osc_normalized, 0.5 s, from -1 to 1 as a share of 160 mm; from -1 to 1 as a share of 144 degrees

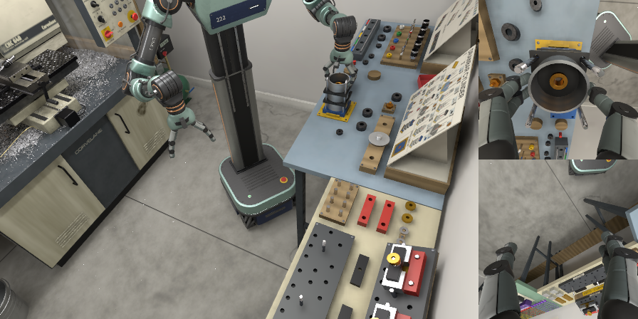R 437 -362 1097, 12 2 -99, 0 100 2, 126, tips 0 -75 146, 12 74 147, -12 74 147. L 325 326 1004, 0 0 -100, -81 -58 0, 80, tips 0 51 146, 12 -47 147, -12 -47 146. Base. Camera 1262 -433 1866, -65 18 -74, 41 90 -15

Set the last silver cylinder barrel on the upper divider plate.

[0.000, 0.000, 0.000, 0.000, 0.000, 0.000, -1.00, 0.000, 0.000, 0.000, 0.000, 0.000, 0.000, 0.000, 0.000, 0.000, 0.001, 0.002, 0.093, 0.000, 0.000, 0.000, -0.50, 0.000, 0.152, 0.006, 0.000, -0.131, 0.008, 0.000, -0.151, 0.008, 0.000, 0.000, 0.000]
